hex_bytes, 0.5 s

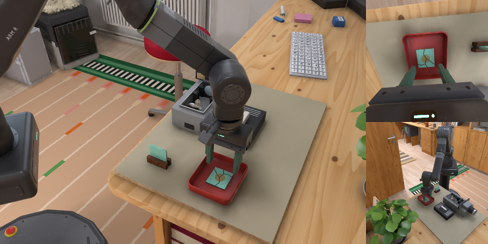R 88 585 558, 0 100 0, -87 0 49, 59. Base. Camera 642, -1 63 77, 100 2 0

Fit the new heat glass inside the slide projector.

8CCB525518008008006C5800800800
